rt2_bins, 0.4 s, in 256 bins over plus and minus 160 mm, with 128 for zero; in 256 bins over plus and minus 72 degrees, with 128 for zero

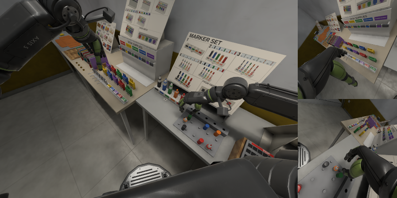R 340 -274 93, 0 1 -100, 66 75 0, 29, tips 15 25 124, 23 69 125, 7 69 125, -10 41 66, -21 39 59. L 555 98 300, 0 0 -100, -100 0 0, 96, tips 15 12 123, 21 -106 124, 4 -106 125, -13 -107 122, -28 -104 102. Base. Camera 98 -19 523, 64 -14 -75, -21 -98 0

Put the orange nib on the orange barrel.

0 117 127 120 128 128 145 178 128 128 128 128 128 128 128 128 128 128 128 128 128 128 128 128 128 128 128 128 128 0 128 128 128 128 128 128 128 128 128 128 128 128 128 128 128 128 128 128
